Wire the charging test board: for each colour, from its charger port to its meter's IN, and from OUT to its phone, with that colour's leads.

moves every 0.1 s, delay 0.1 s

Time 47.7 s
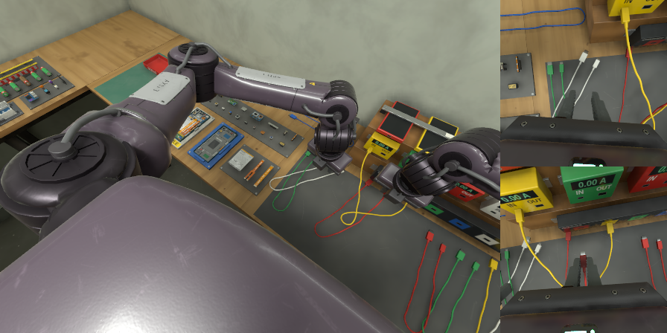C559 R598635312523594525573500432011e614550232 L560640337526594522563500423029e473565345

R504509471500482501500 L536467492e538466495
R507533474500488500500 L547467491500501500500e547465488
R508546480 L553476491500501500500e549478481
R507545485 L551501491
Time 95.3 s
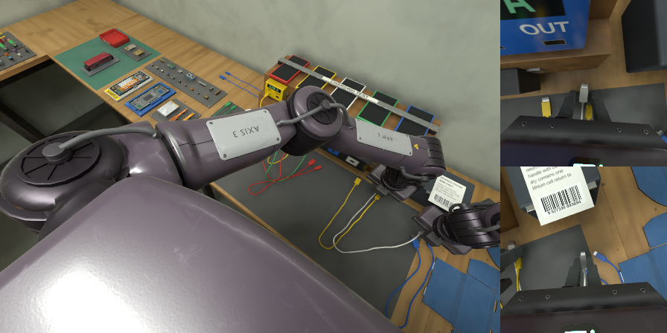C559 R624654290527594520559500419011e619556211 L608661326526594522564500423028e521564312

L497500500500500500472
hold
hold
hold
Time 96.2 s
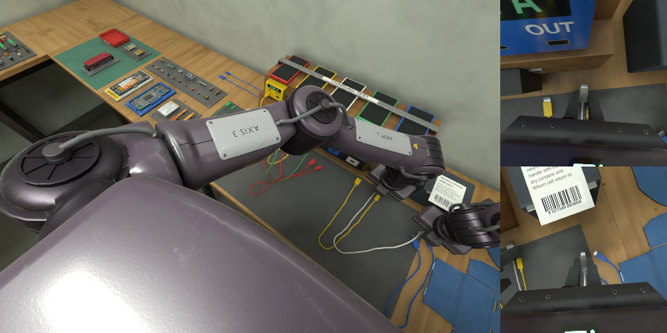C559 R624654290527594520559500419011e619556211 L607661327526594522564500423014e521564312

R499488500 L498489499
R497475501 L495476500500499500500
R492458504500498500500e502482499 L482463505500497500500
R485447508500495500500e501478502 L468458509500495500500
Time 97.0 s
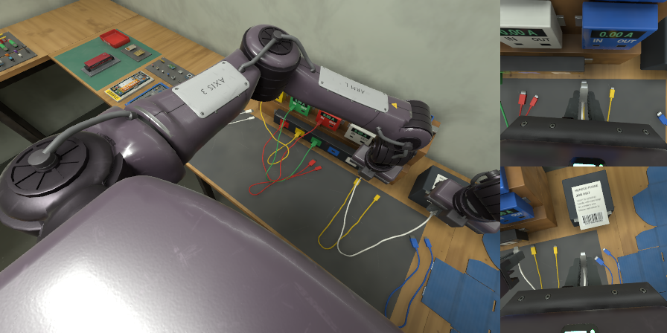C559 R614625297525594524570500428011e620546212 L587644334524594525573500432014e506552332

R483476511500492500500e496481511 L481522515
R490486506500495500500e497486507 L495516508
R495493502e498495506 L500509503501499501500
hold
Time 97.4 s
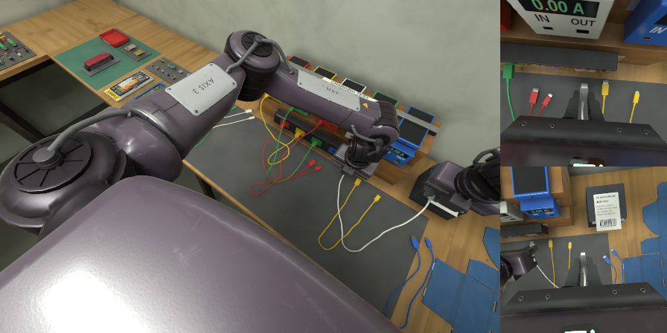C559 R608616302522594526577500436011e618537216 L580652339522594526577500436014e498556336

hold
hold
R498499500
hold
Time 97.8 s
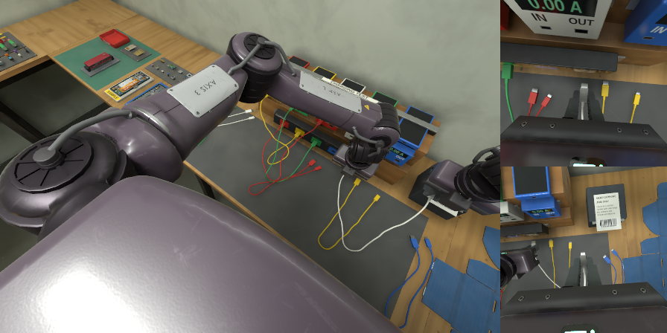C559 R608615302522594526577500436011e618537216 L581652340521594526577500437014e499556336

R498500500
hold
hold
hold
L500500503500500499500
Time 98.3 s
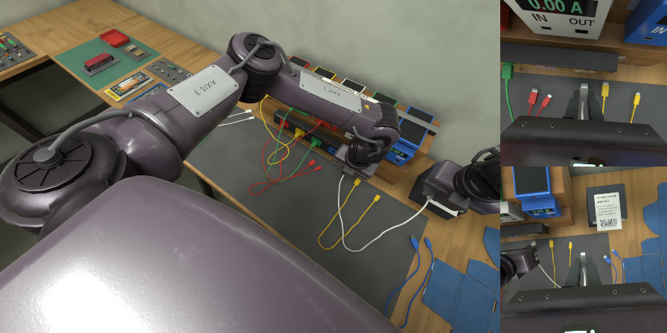C559 R607616302522594526577500436011e618537217 L581652340521594526577500437014e499556336

L503500507
L504500509
L504500507
L503500505
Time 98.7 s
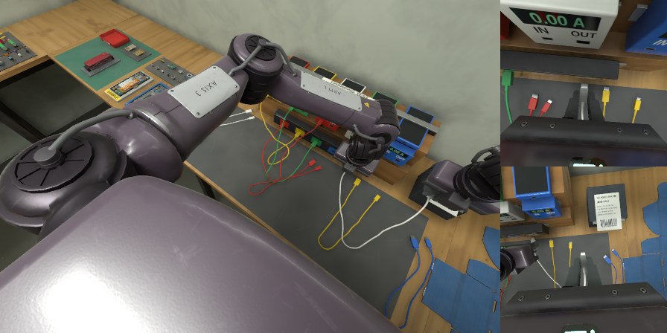C559 R607616302522594526577500436011e618537217 L582652343522594526577500437014e500557335

L503499503
L502499503
L502499504
L502500506
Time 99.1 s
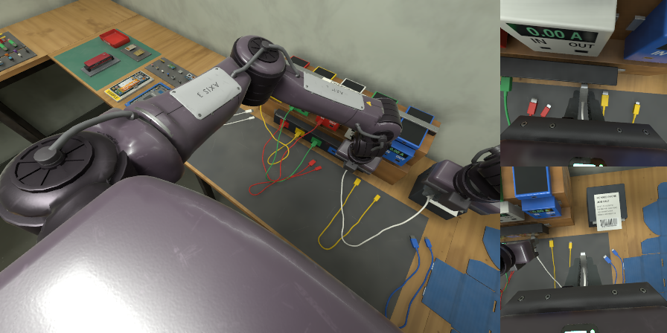C559 R607616302522594526577500436011e618537217 L584652344522594526577500436014e501557335

L503500506
L504500508
R499500501 L505500509
L506500510
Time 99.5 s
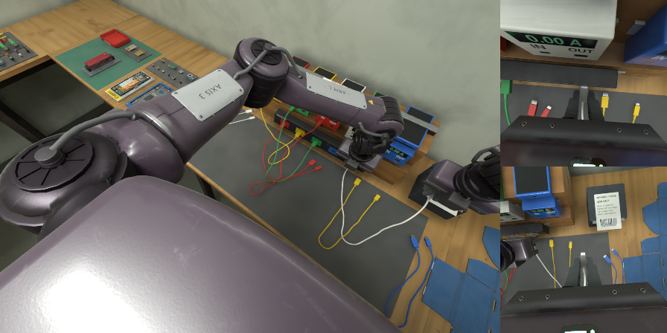C559 R608615302522594526577500436011e619537218 L585652346521594525577500436014e503557335

L507500512
L507500511
hold
hold
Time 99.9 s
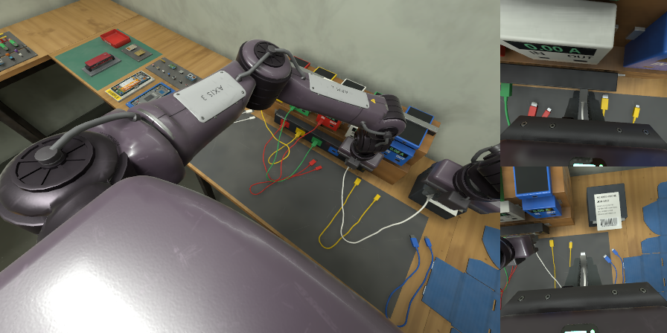C559 R608615303522594526577500436011e619537218 L586652347520595525577500436014e504558334

L501500504502500498511
L498500500
hold
L497498499
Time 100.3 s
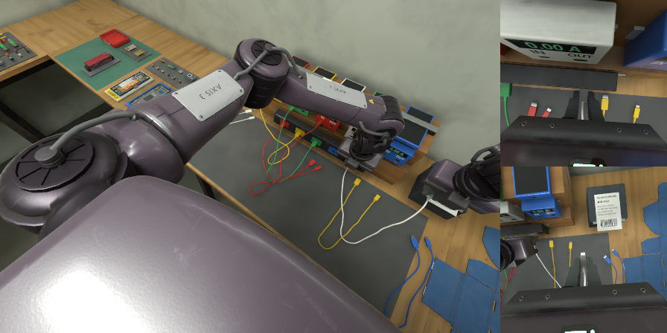C559 R608616302522594526577500436011e618537217 L585652346521594526577500436018e502557334

R498498498500500500500 L493491497
R497498499 L488482496
R494499505 L476474499e480484514
R489501514 L465468502e469477520
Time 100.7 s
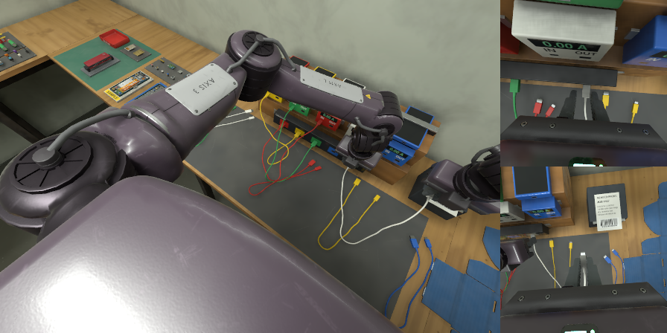C559 R607616302522594526577500436011e618537217 L582648345522594526577500436025e499555336

R481504527500499500500 L457466507
R474506538 L452466510500500500503
R469508545 L450468512500501500500
R467508548e472503553 L449470512e448483511
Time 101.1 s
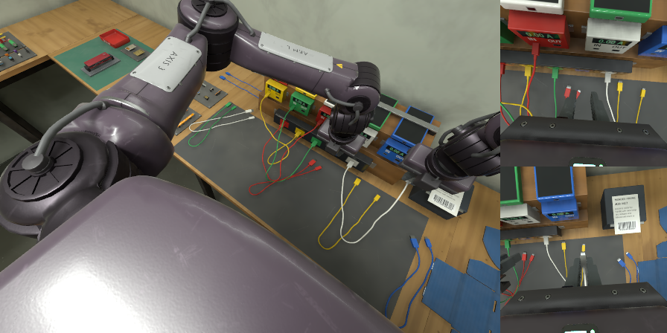C559 R599618316521594526577500436011e614538229 L563633348523594527577500436025e482546345

R468510549500499500500e467504552 L448471512e446484506
R469511548e463508549 L447473513500500500500e444489502
R471514548e459511544 L446477514500501500500e443495498
R474517547 L446481514e443498493
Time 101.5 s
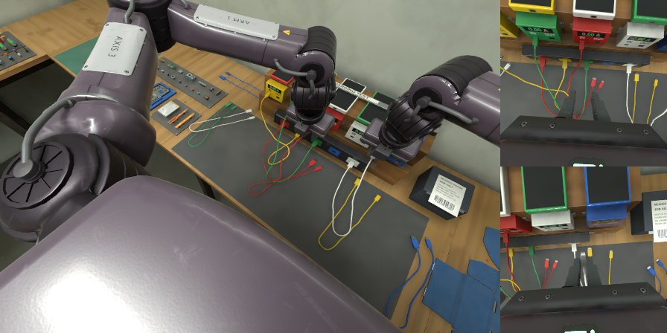C559 R585623337521594526578500437011e601540251 L541621354524593527576499435028e457540347

R481520540 L446486514e443501488
R488522531 L447490514501501500500
R497520519 L454496511
R502514509 L463500509
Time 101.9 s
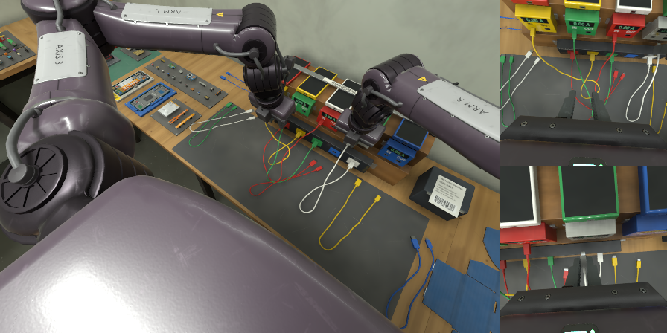C559 R578632354521594526578500437011e584546266 L518616361525593527575499434028e432540342

R504508502 L475502506
L485502503
L493502501
hold
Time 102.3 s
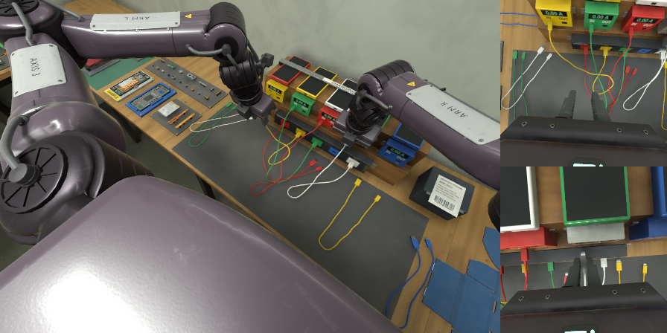C559 R579636356521594526578500437011e580550268 L508617364525593527575499434028e419544336

hold
hold
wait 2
R501499497 L501498498
R502499496 L502498497
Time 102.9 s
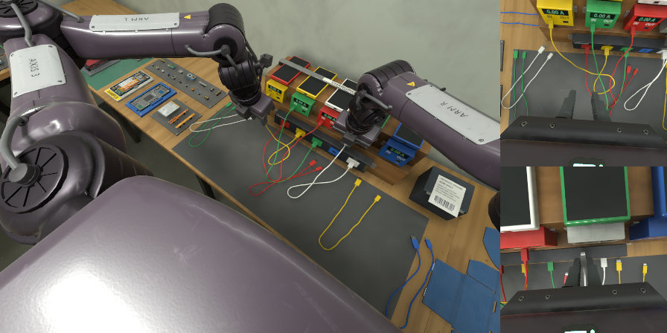C559 R579636356521594526578500437011e580550268 L508617364524593527575499434028e419544336

L502499497
R501499497
hold
hold
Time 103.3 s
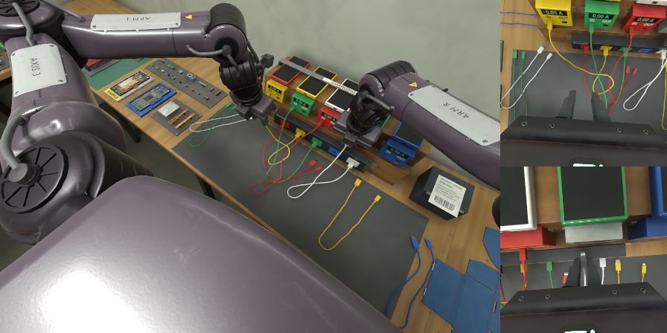C559 R580636355521594526578500437011e581550268 L509617364524593527575500434028e419544336

R501498500500501500500
R503498502
R504499502
R504499502
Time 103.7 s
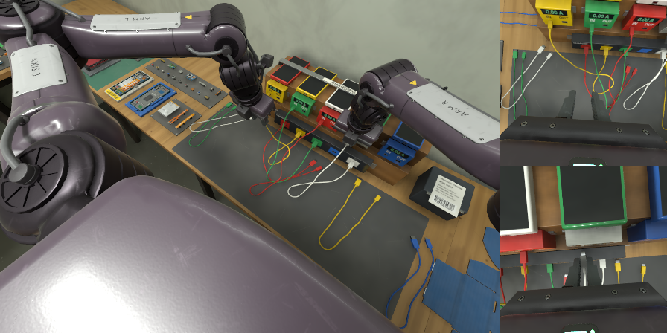C559 R580635357521594526577500436011e580550268 L509617364524593527575499434028e419544336

R503498502
R503498502
R503499501
R503499502
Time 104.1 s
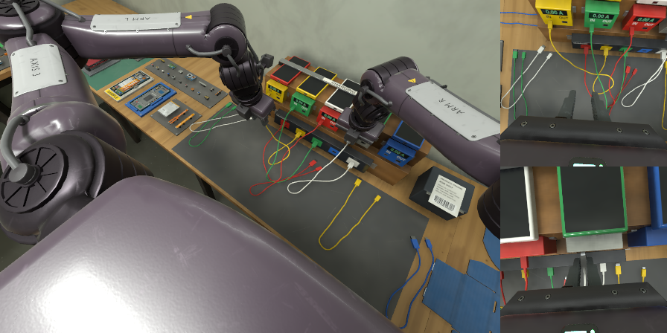C559 R582635358521594525577500436011e578550269 L509617364524593527575499434028e419544336

R504499502501500500500
R505499503
R506499505
R507499506
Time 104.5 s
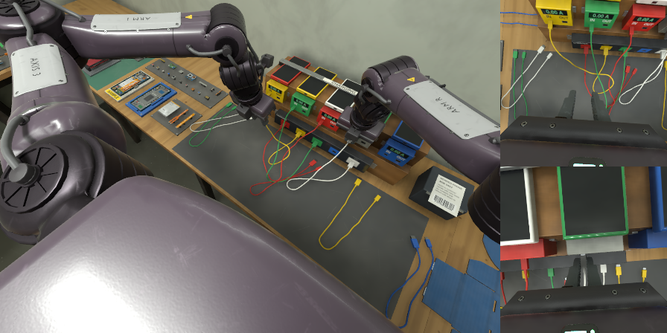C559 R583635360520595525577500437011e576551271 L509617364524593527575499434028e420544337

R508499507 L501500500
R509499508
R509499508
hold
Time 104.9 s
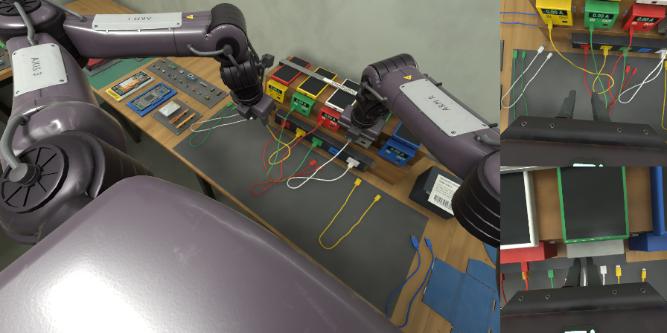C559 R584635361520595524577500437011e573552273 L509617365524593527575499434028e420544338

hold
R504499501503501499511
R501499498
R501499497
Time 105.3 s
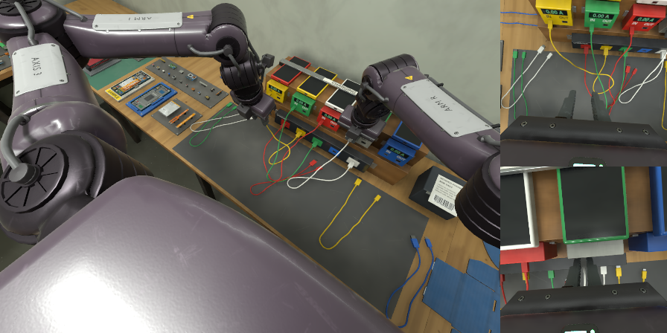C559 R584635360520595525577500436011e574552272 L509617365524593527575499434028e420544337

R500497497 L501498497
R497490491 L507496493
R499482483 L517494489
R509477469 L533491483500501501500e534487517
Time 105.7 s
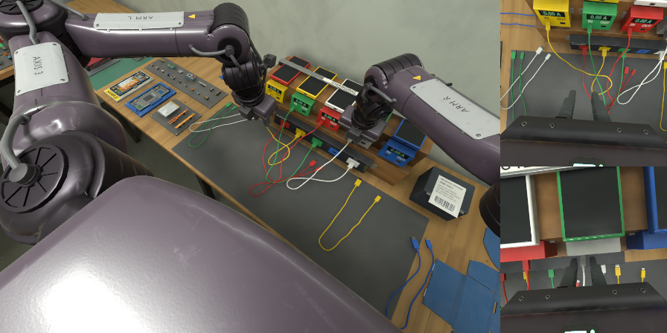C559 R583633358521594526577501436022e579550269 L511617362524593527575499434028e421543337

R519478456500500500500 L548489478500502501500
R528486448500501500500 L557491475500502501500
R532498445500502500503 L559498473
R531514447501503499500 L556509473500502500500
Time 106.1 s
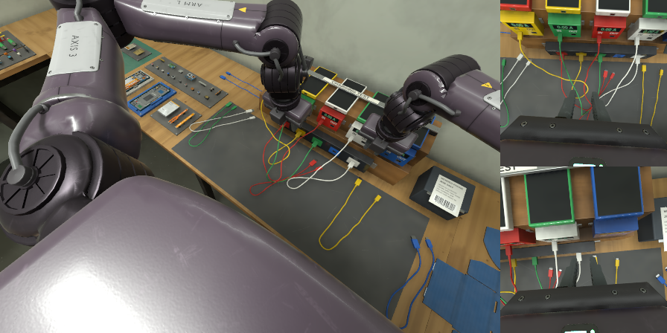C559 R591625339522594526576501435022e598544255 L532613354524594526574500432028e440537345

R528527452501505499500e529510463 L553521475499502500500e563503504
R522534463501505499500 L547534478499501500500e558510500
R517535474501503499500 L541542481500501500500
R509530484500502499500 L531544485
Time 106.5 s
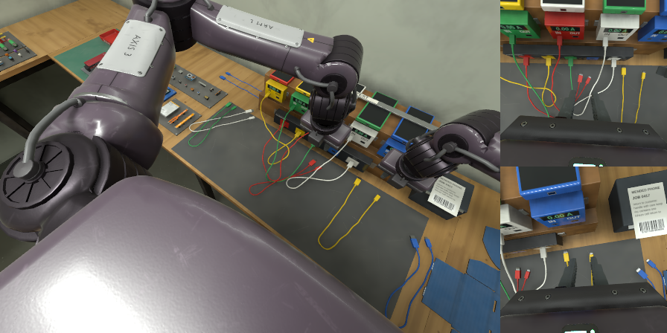C559 R602637321525593527572501431025e611548239 L554625344523594525572500431028e467539347

R504519492 L523540489500501499500
R500508497 L513529493
R499502499 L506518496500501500500
L502508499
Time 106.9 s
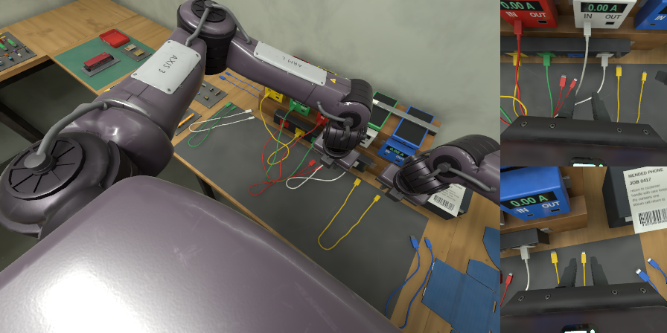C559 R604645318526593526571501430025e612552235 L563640339524594524572500430028e480548345

hold
hold
hold
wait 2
R498499500 L498499500
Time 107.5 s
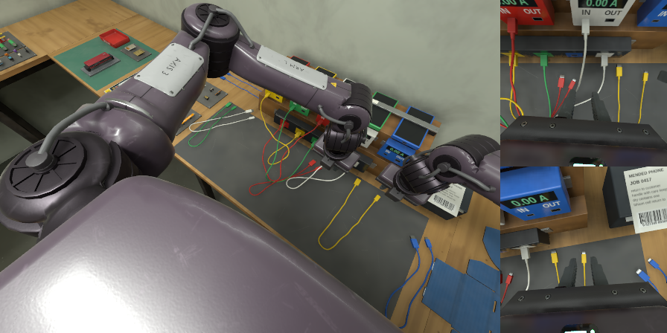C559 R604645318526593526571500430025e612552236 L564641339524594524571500430028e482549344

R498499501
hold
L499500499
hold
R500500499
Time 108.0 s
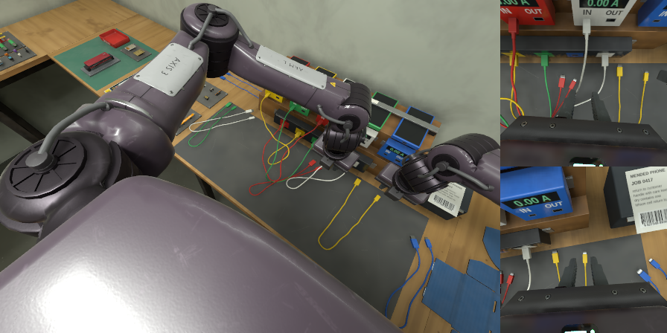C559 R604645319526593526571500430025e612552236 L564642339524594524571500430028e481549345

R500507499499501500500 L499499499
R500515499499502501500
R500522499499503501500
R500526499499503501500
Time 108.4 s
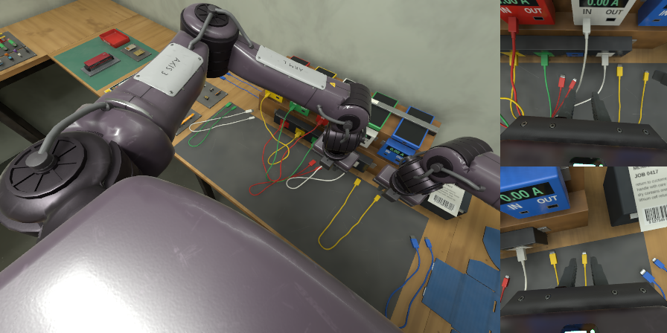C559 R604650319525594525570500428025e611554237 L564642339524594524571500430028e481549345

R499524499e494510508
R500519499500501500500e495508507 Le501497498
R499513499
R499510498
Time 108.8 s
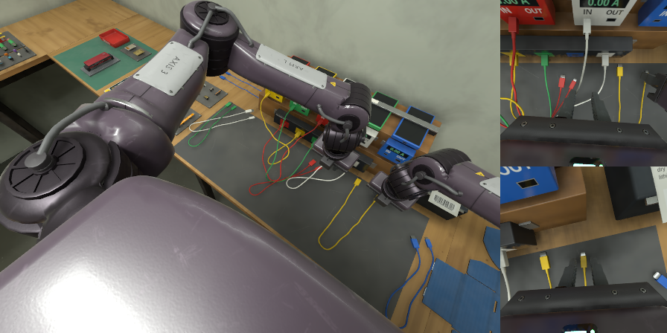C559 R604659319525594523568500426025e609559240 L563641339524594524571500430028e481548345

hold
hold
R499500499500500500475
hold
hold
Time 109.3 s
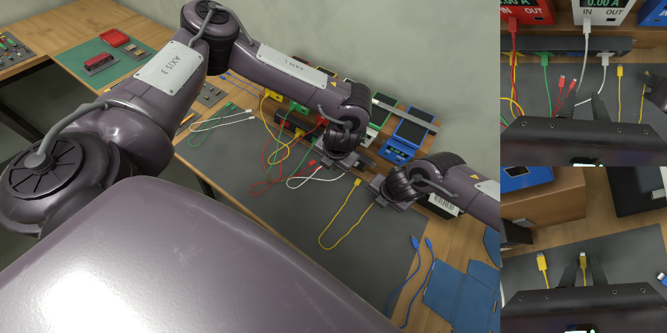C559 R604661319525594523568500426025e609560240 L564641339524594524571500430028e482548345

hold
hold
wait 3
R500491498 L502493499
R503480494 L506484498
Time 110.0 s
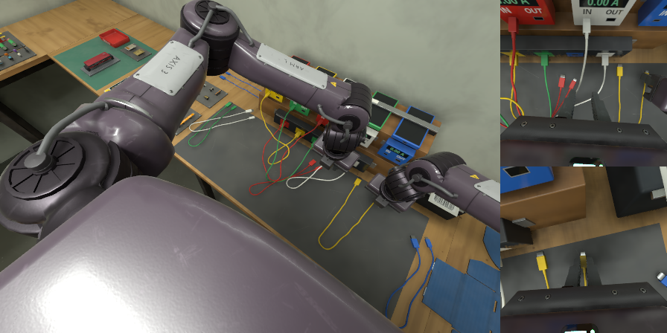C559 R604661319525594523568500426011e609560240 L564641339524594524571500430028e482548345

R511470483 L513472496
R517470472 L522465494
R520487468e515488470 L534469492500499500500
R519508468 L543482490500498500500
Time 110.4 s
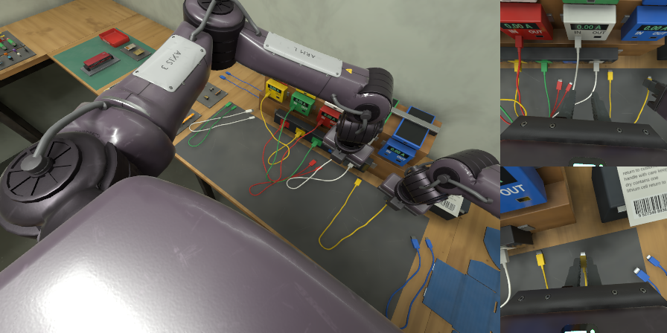C559 R609650312526594524568500426011e614555231 L570631338524594524571500430028e486544343

R514514477 L542507491501496499500e544505477
R508510486 L535530493501495499500
R503504495 L524537496500496499500
L514534498
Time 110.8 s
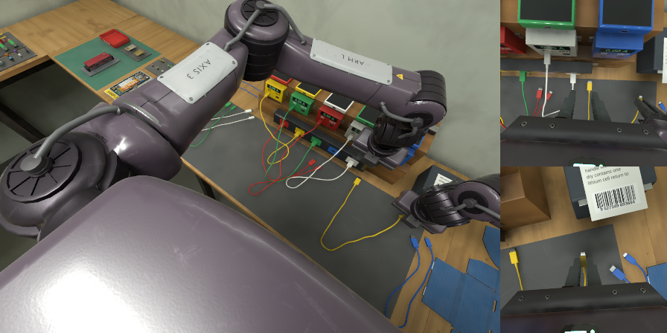C559 R615654302525594523568500426011e617555222 L587632335523594526575500434028e502545334

R498498500 L506525499500499499500
L502516498501499500500
L500507499
hold
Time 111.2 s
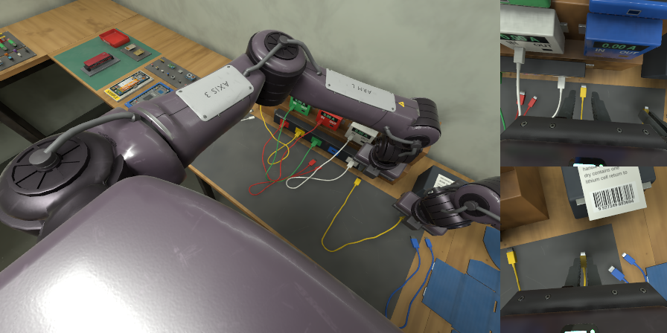C559 R615655301525594523568500426011e617555222 L592644334522594526577500436028e508553329

hold
hold
hold
hold
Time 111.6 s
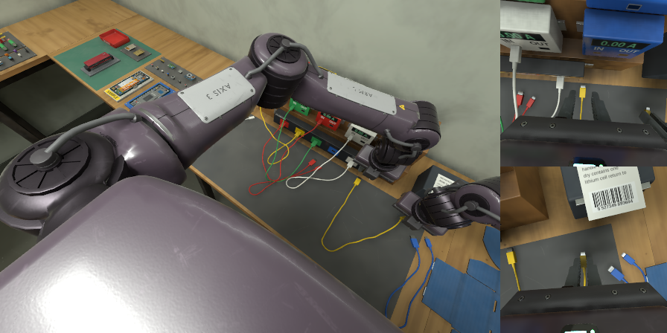C559 R615655302525594523568500426011e617555222 L592645334522594527577500436028e508553329

hold
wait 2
L498508500
L498516500499499499500
L497523499
